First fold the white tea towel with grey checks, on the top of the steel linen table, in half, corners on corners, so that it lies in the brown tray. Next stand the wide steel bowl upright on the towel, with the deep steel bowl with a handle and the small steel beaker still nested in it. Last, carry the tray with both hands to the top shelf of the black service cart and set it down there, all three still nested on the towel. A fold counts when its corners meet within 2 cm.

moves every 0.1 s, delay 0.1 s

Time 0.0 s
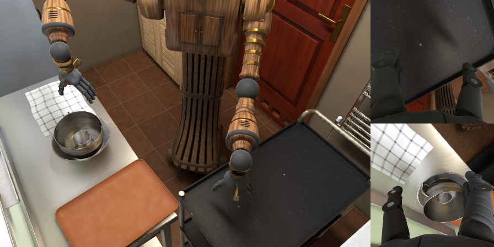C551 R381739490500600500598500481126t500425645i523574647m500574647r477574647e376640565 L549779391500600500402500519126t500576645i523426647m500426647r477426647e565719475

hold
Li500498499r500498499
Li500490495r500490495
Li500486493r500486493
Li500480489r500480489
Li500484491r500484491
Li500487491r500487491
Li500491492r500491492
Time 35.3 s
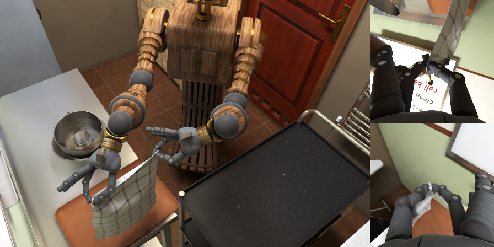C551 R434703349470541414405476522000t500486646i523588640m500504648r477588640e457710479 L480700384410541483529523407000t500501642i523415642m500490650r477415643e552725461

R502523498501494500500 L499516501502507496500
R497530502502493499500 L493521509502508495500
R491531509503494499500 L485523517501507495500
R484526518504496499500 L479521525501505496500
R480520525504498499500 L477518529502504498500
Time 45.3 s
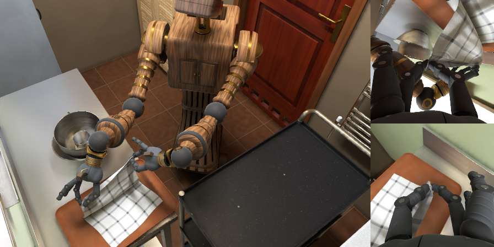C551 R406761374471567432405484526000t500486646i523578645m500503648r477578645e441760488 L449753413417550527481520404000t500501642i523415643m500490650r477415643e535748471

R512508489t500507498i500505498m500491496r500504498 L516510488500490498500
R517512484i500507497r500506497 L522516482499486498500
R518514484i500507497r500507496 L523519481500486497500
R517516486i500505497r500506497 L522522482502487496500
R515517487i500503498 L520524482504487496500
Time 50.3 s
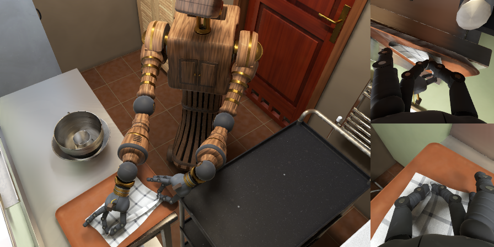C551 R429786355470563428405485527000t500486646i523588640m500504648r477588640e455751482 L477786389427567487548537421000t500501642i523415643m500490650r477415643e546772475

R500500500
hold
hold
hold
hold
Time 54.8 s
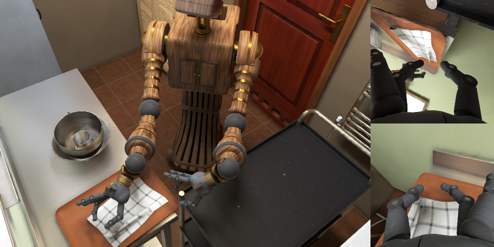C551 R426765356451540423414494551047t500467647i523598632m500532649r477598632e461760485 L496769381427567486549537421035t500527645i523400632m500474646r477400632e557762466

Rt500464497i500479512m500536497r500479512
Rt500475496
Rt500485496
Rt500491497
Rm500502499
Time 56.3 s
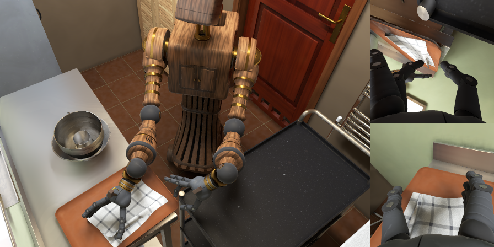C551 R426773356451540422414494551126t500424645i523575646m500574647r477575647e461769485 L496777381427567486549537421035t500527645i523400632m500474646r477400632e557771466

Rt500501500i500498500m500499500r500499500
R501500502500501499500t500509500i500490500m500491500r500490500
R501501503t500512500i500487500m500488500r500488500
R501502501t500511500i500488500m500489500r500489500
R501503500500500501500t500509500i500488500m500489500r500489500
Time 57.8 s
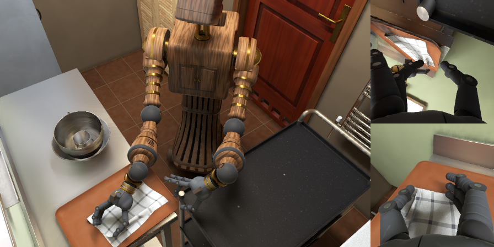C551 R427780357451541423414491550065t500454645i523536647m500536647r477536647e461771486 L496777381427567486549537421035t500527645i523400632m500474646r477400632e557771466

R500504500499499499500t500502500i500497500m500497500r500497500
R500503500t500509499i500494499m500494499r500494499
R500502501499499499500t500502500i500499500m500499500r500499500
R500501501499499498500t500509499i500497499m500496499r500496499
R500501501t500501500i500503500m500503500r500503500
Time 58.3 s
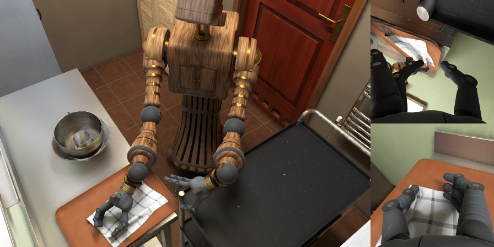C551 R427783357453540422413492548050t500463645i523531646m500531646r477531647e461773487 L496778381427567486549537421035t500527645i523400632m500474646r477400632e557771466

R500500501499499500500
R499500501
R498500502500498501500
R497499502501497501500
R497499503
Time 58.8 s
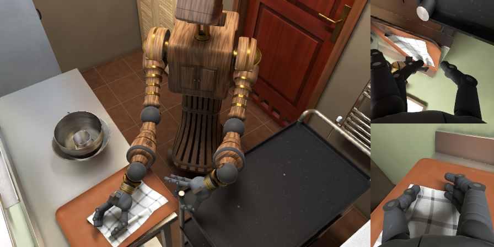C551 R427783357455540420412493547051t500465645i523534646m500534646r477534646e460775488 L496778381427567486549537421035t500527645i523400632m500474646r477400632e557771466

R498499503500498501500
R499501503501497502500
R498500502502497503500
R498500502502497503500
hold
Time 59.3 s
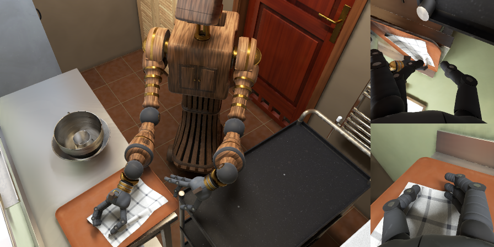C551 R425783358458540419410490542051t500465645i523534646m500534646r477534646e459777489 L496778381427567486549537421035t500527645i523400632m500474646r477400632e557771466

R499500501
hold
hold
hold
hold
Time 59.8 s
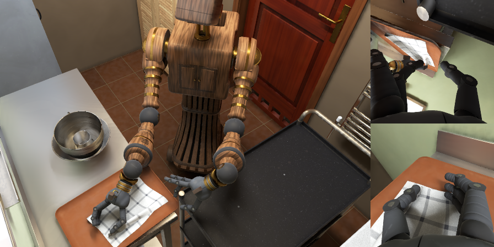C551 R425784359458540419409488540051t500465645i523534646m500534646r477534646e458778489 L496778381427567486549537421035t500527645i523400632m500474646r477400632e557771466

hold
hold
hold
R500499500500500501500t500502500i500498500m500498500r500498500
R500500501501499503500t500504500
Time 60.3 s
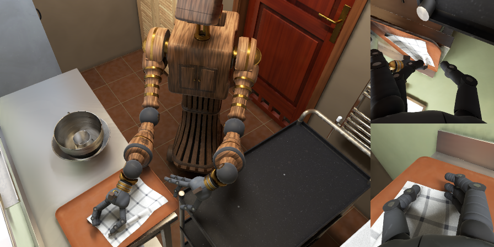C551 R425784359458540419409488540051t500465645i523534646m500534646r477534646e458778489 L496778381427567486549537421035t500527645i523400632m500474646r477400632e557771466

R500501501503498505500t500501500i500499500
R500502501504498506500t500505500i500498500m500498500r500497500
R500502501504498507500t500512497i500494499m500493499r500493499
R500502501504498507500t500501500i500500501m500499500r500499500
R501502500504499506500i500499500m500499500r500499500
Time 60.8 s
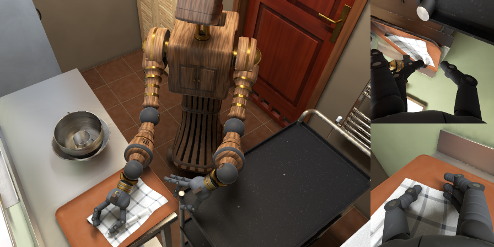C551 R425784359457541419410477537043t500470644i523531646m500531646r477530646e459778489 L496778381427567486549537421035t500527645i523400632m500474646r477400632e557771466

R501501500503500506500r500502501
R501501500503500506500r500501500
R500502500
R500502500
R499502501
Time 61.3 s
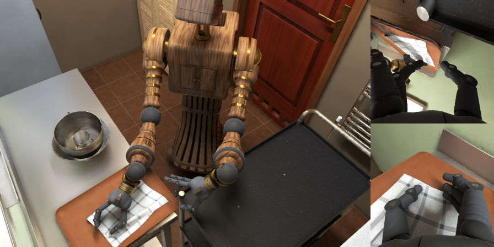C551 R425786359454541421412467534043t500469645i523530646m500530646r477530647e460777489 L496777381427567486549537421035t500527645i523400632m500474646r477400632e557771466

R500502501
R500502500
R500503500
hold
R499504500
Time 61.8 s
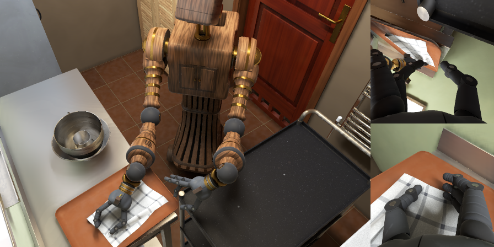C551 R425786359454540421412467535043t500469644i523530646m500530646r477530646e460777489 L496777381427567486549537421035t500527645i523400632m500474646r477400632e557771466

Rt500498501
hold
hold
R500504499500503498500t500491501i500506500m500506500r500506500
R501505498498505496500t500489500
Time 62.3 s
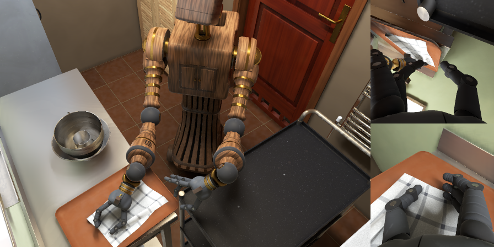C551 R425786359454540421412467535043t500469645i523530646m500530646r477530646e460777489 L496777381427567486549537421035t500527645i523400632m500474646r477400632e557771466

R502505497498505497500t500488500
R502504497499505498500t500489500
hold
R501505499501502499500t500492500
hold
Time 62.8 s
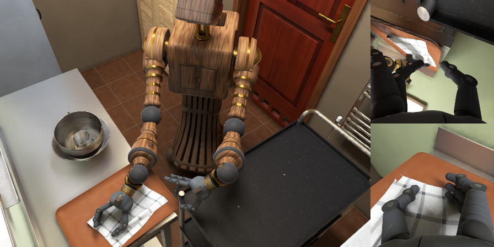C551 R426786358450540423414473543055t500462645i523535646m500535646r477536646e461774487 L496777381427567486549537421035t500527645i523400632m500474646r477400632e557771466

Rt500494501
hold
hold
R500506500499500498500t500497500
R499506501498500495500t500504500i500498500m500498500r500498500
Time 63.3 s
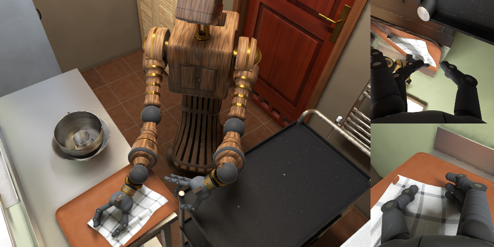C551 R426786358449540424414474544058t500460645i523536646m500535646r477536646e461774487 L496777381427567486549537421035t500527645i523400632m500474646r477400632e557771466

Rt500508499i500496500m500496500r500496500
R499505500500500499500
R500505500
Rt500503500i500498500m500498500r500495500
Rt500501500i500498500m500498500
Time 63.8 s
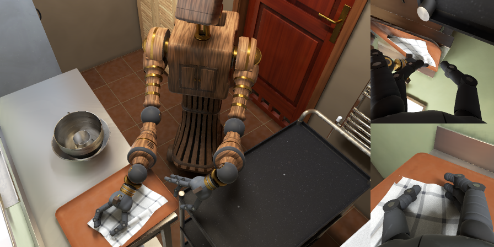C551 R425787358451540423413478544048t500467644i523532646m500532646r477536646e460775488 L496777381427567486549537421035t500527645i523400632m500474646r477400632e557771466

hold
Rt500499500
R501506499t500497500i500503500m500503500r500498500
R501507499499501498500t500492501i500508501m500508501r500504501
R502507498499503498500t500489501i500511500m500512500r500507500
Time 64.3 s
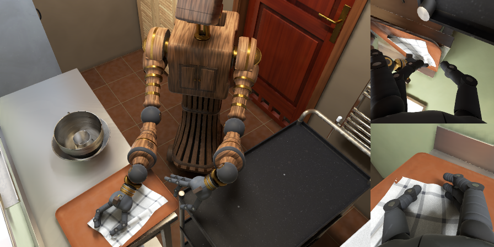C551 R425787358451540423413478544046t500467644i523531646m500531646r477535646e460774488 L496777381427567486549537421035t500527645i523400632m500474646r477400632e557771466

R502507497499503497500t500489501i500510500r500507500
R501506497500503497500t500491500i500506500r500506500
R501506498500503498500t500492500r500505500
R501506498500503498500t500493500
R501506498500502498500
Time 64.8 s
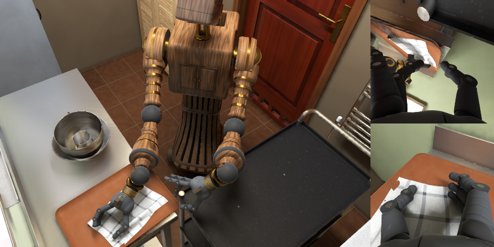C551 R426787357448540425415480549068t500457645i523542647m500542646r477542646e462771486 L496777381427567486549537421035t500527645i523400632m500474646r477400632e557771466

hold
R500506500500501499500
Rt500502500i500499500m500498500r500498501
Rt500506500i500497500m500497500r500496501
Rt500508499i500496499m500496500r500495500
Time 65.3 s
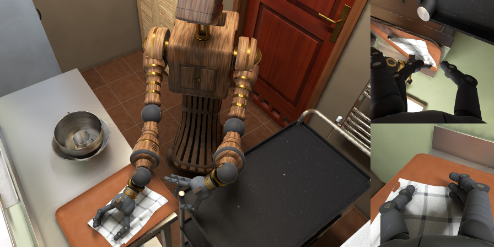C551 R427787356446540426416481551071t500453645i523543647m500542646r477545646e462769485 L496777381427567486549537421035t500527645i523400632m500474646r477400632e557771466

R499506501500501498500t500505500i500498500m500499500r500497500
R498506501t500498500i500503500m500503500r500499500
R497506502499502498500t500494500i500506500m500506500r500502500
R497507504i500506500m500506500
R496507504
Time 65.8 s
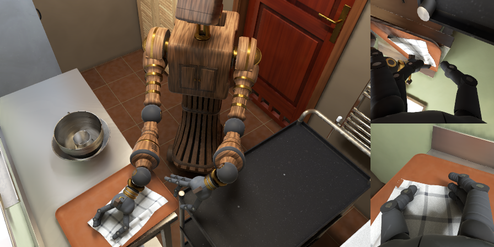C551 R426787357445540426416482552068t500457645i523542647m500542646r477544646e462769485 L496777381427567486549537421035t500527645i523400632m500474646r477400632e557771466

R495507504
Rr500502501
Rt500499500
hold
hold
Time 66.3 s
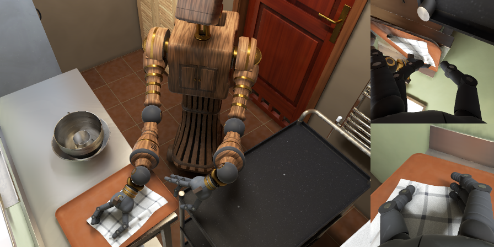C551 R425787358445540427417482552075t500453645i523546647m500546646r477546646e462771486 L496777381427567486549537421035t500527645i523400632m500474646r477400632e557771466

R499507500501500500500
R499508500502500500500
hold
Rt500499500
hold
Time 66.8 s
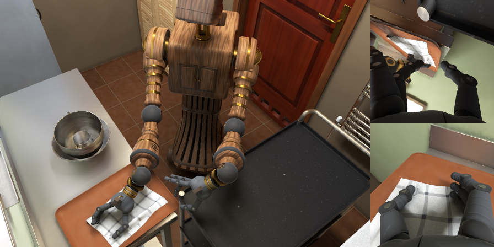C551 R425787358445540427417480552075t500453645i523546647m500546646r477546647e462771486 L496777381427567486549537421035t500527645i523400632m500474646r477400632e557771466

hold
R500508499500502500500t500490500i500508500m500508500r500509500
R501508498499503500500t500483500i500512500m500512500r500515500
R501508497499503499500t500481499r500517499
R501508497499502499500t500481499r500514499
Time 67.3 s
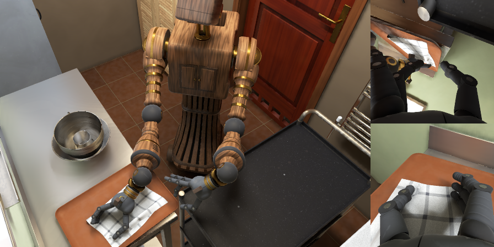C551 R426787358443539428418481554083t500451645i523552647m500552647r477552647e462769485 L496777381427567486549537421035t500527645i523400632m500474646r477400632e557771466

R502508497500502500500t500484498r500505499
R503508497500503500500t500488497r500497500
R503508497500503500500t500490497r500495500
R502508497r500495500
R502508498501502501500r500495500
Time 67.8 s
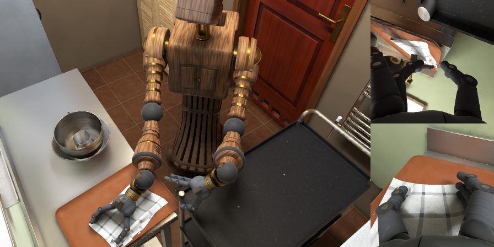C551 R426787356440537429421484559104t500435644i523557647m500557646r477561646e463761482 L496777381427567486549537421035t500527645i523400632m500474646r477400632e557771466

Rt500496499r500495500
Rt500498500
R501508500t500500501r500496501
Rt500501501
Rt500502501
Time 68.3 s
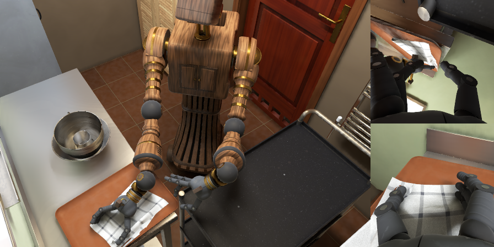C551 R427787355439536430422484560105t500435644i523557647m500557646r477559646e463758481 L496777381427567486549537421035t500527645i523400632m500474646r477400632e557771466

Rt500503501r500496501
R500508501501500499500i500501500m500501500r500497501
R500507501501500497500
R498506501501500496500t500503500
R496506503502500497500t500503500m500501500
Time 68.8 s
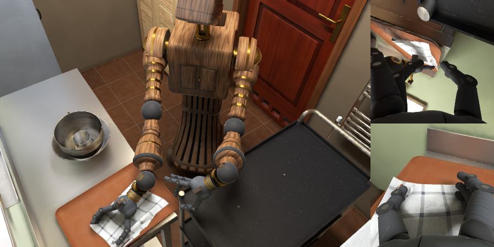C551 R427787355440538430421485560103t500437645i523558647m500558647r477559646e463760482 L496777381427567486549537421035t500527645i523400632m500474646r477400632e557771466

R493507506502501497500r500497501
R491507508502501497500
R491507508r500500501
R491507508
R491507508r500501501
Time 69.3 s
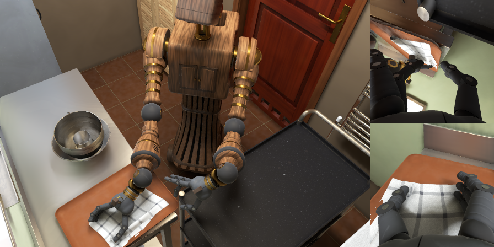C551 R424787358440541431421485560101t500440645i523558647m500558647r477556647e462766484 L496777381427567486549537421035t500527645i523400632m500474646r477400632e557771466

R492507507r500502500
R494507505
Rr500502500
R498507501r500502500
R499507501
